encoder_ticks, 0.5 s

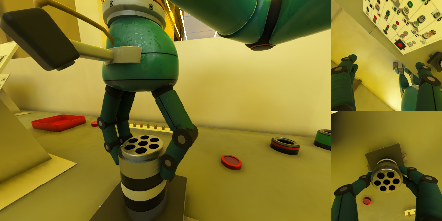R joints 99 49 -67 130 94 -93 67, 320 -63 101, 0 -1 -100, 81 58 0, 52, tips 0 -36 145, 12 33 146, -12 33 147. L joints 115 105 -60 124 -65 100 -41, 361 329 308, 24 0 -97, 0 -100 0, 126, tips 0 75 145, 12 -74 147, -12 -74 147. Torso joints 449. Base. Camera 190 -38 193, 89 -39 -22, -40 -91 0
3174,2603,1283,3529,3120,994,2811,52,0,-36,145,12,33,146,-12,33,147,3351,3245,1368,3454,1309,3187,1586,126,0,75,145,12,-74,147,-12,-74,147,449,0,0,2048

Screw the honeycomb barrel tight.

3181,2606,1277,3526,3120,1002,3332,37,0,-16,140,12,20,144,-12,20,144,3350,3244,1367,3454,1308,3186,1586,126,0,75,145,12,-74,147,-12,-74,147,449,0,0,2048
